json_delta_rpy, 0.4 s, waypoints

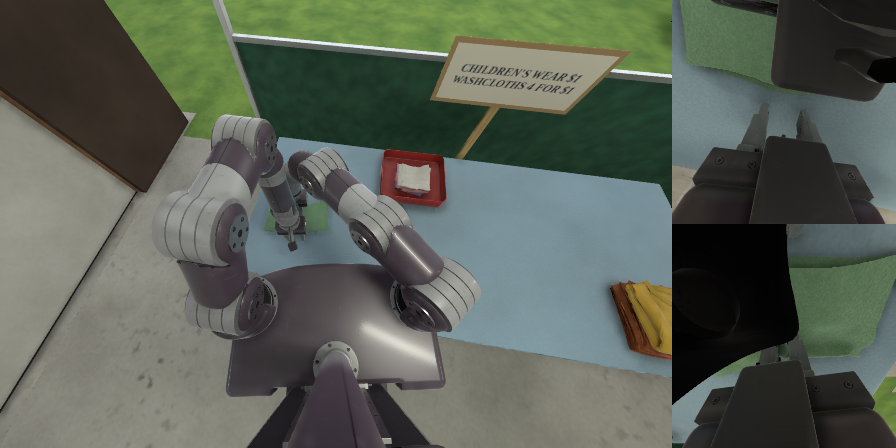R 443 137 14, -3 0 -100, 0 100 0, 17. L 327 137 38, 0 0 -100, -1 -100 0, 41. Base. Camera 0 -2 836, 42 -1 -91, -3 -100 0

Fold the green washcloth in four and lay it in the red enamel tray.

{"right": {"position": {"x": 2.0, "y": -1.0, "z": -5.9}, "rotation": {"roll": -0.1, "pitch": 0.5, "yaw": -0.3}, "grip": 0.12}, "left": {"position": {"x": 0.8, "y": 0.2, "z": -0.3}, "rotation": {"roll": -0.1, "pitch": 0.2, "yaw": -0.3}}, "base": {"forward": 0.0, "left": -0.2, "turn_left": 0.0}}
